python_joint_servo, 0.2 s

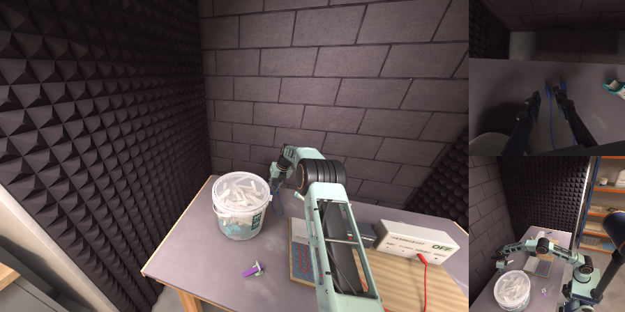R joints -8 59 -1 54 11 55 -14, 743 128 54, 20 16 -97, 30 -95 -9, 32. Torso joints 396. Base. Camera 8 159 658, 84 23 -49, 26 -96 0
arm.servo_j([-0.137, 1.023, -0.021, 0.945, 0.183, 0.956, -0.253])
arm.gripper.move(0.032)
torso.move(0.396)
base.move(0.000, 0.000, 0.000)

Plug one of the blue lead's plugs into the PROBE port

arm.servo_j([-0.135, 1.042, -0.017, 0.963, 0.185, 0.919, -0.260])
